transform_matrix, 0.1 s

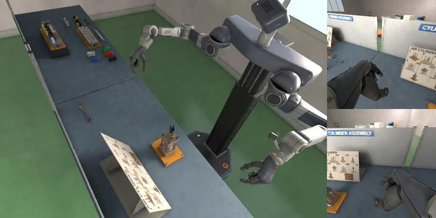R 486 -386 313, 11 59 -80, 98 -19 0, 25, tips 15 19 124, 15 75 126, 6 43 74, -10 40 66, -21 39 59. L 440 384 312, 39 -47 -79, -76 -64 1, 21, tips 15 -22 125, 15 -72 125, 6 -44 74, -10 -40 66, -21 -39 59. Base. Camera 998 441 1122, -44 -48 -76, -82 57 11
right matrix: 0.154 0.982 0.111 0.486 0.786 -0.190 0.589 -0.386 0.599 -0.004 -0.801 0.313; gripper: 0.025; thumb: 0.015 0.019 0.124; index: 0.015 0.075 0.126; middle: 0.006 0.043 0.074; ring: -0.010 0.040 0.066; little: -0.021 0.039 0.059
left matrix: 0.511 -0.764 0.393 0.440 -0.599 -0.645 -0.475 0.384 0.616 0.007 -0.788 0.312; gripper: 0.021; thumb: 0.015 -0.022 0.125; index: 0.015 -0.072 0.125; middle: 0.006 -0.044 0.074; ring: -0.010 -0.040 0.066; little: -0.021 -0.039 0.059
base: 0.000 0.000 0.000

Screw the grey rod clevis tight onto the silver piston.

right matrix: 0.139 0.985 0.105 0.485 0.777 -0.174 0.605 -0.402 0.614 -0.003 -0.789 0.314; thumb: 0.015 0.018 0.124; index: 0.015 0.074 0.126; ring: -0.010 0.040 0.065
left matrix: 0.514 -0.763 0.392 0.440 -0.599 -0.647 -0.472 0.382 0.613 0.008 -0.790 0.312
